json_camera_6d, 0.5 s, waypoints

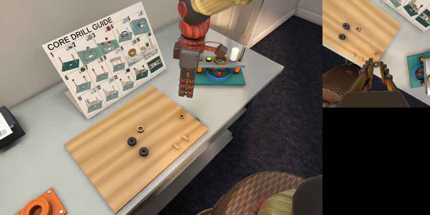R 83 -61 728, 1 63 78, 21 -76 61, 19. Camera 700, -1 -62 -78
{"arm": {"position": [0.083, -0.061, 0.728], "rotation": [-0.977, -0.161, 0.141, 0.214, -0.763, 0.610], "gripper": 0.019}}

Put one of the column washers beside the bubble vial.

{"arm": {"position": [0.149, -0.238, 0.797], "rotation": [-0.983, -0.135, 0.120, 0.181, -0.773, 0.608], "gripper": 0.011}}
